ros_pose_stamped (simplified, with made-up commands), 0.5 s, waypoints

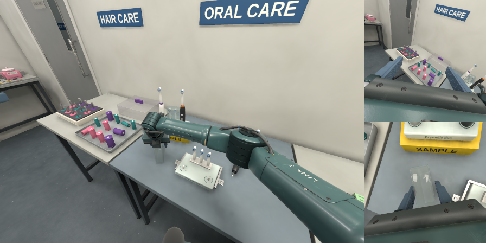R 582 82 67, 40 1 -92, 1 -100 0, 50. L 413 464 392, 97 11 -19, 12 -99 4, 110. Base. Head -3 34. Camera 118 -5 521, 82 -4 -57, -5 -100 0
right_pose: {position: {x: 0.5820, y: 0.0818, z: 0.0668}, orientation: {x: -0.979, y: -0.006, z: -0.203, w: 0.003}}
right_gripper: {position: 0.0496}
left_pose: {position: {x: 0.4131, y: 0.4643, z: 0.3918}, orientation: {x: -0.770, y: -0.062, z: -0.635, w: 0.023}}
left_gripper: {position: 0.1100}
base: {forward: 0.0000, left: 0.0000, turn_left: 0.000}
head: {pan: -0.052, tilt: 0.601}

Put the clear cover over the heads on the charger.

right_pose: {position: {x: 0.5820, y: 0.0818, z: 0.0671}, orientation: {x: -0.979, y: -0.005, z: -0.203, w: 0.003}}
right_gripper: {position: 0.0436}
base: {forward: 0.0001, left: -0.0001, turn_left: 0.000}
